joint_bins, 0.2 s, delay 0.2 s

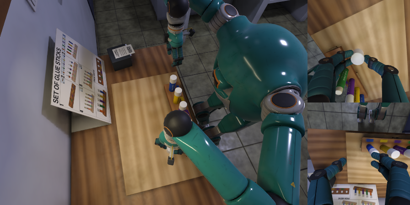R joints 130 73 -68 130 120 -93 -8, 349 -133 205, 0 2 -100, -11 99 2, 59, tips 0 -39 145, 12 37 146, -12 38 146. L joints 99 80 -52 116 -80 100 37, 457 242 134, 1 0 -100, 91 -41 1, 22, tips 0 19 145, 12 -21 146, -12 -20 146. Torso joints 376. Base. Camera 545 392 780, -9 -48 -87, -98 22 -1

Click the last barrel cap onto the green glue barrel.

125 137 129 130 129 127 121 120 128 128 128 128 128 128 128 128 128 142 116 131 146 143 131 163 14 128 128 128 128 128 128 128 128 128 129 128 128 128
